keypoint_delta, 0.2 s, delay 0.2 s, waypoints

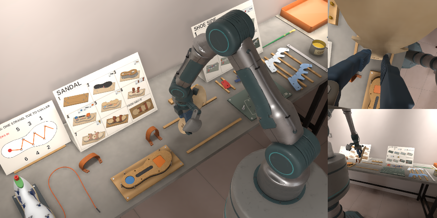R 105 1216 1013, 17 98 12, 56 1 -83, 30. Base. Camera 1354, 0 75 66, 100 0 0

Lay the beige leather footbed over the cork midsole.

R492505469479500485448504534 B500500500
